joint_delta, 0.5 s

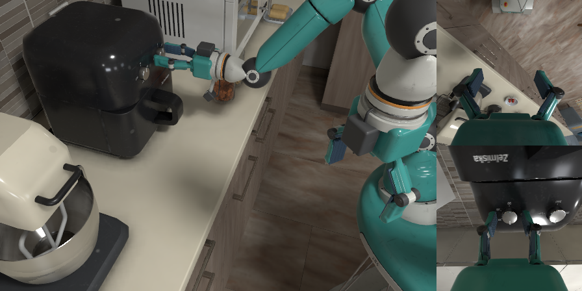R joints 40 14 116 4 -54 -18, 496 -632 231, 71 -71 0, 71 71 0, 50. L joints -43 41 39 -16 113 39, 438 -31 345, 0 0 -100, 0 100 0, 96. Torso joints 540. Camera 753 179 737, -32 -64 -70, -90 44 1

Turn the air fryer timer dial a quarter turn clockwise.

R500498502500500500472 L500500499500500500500
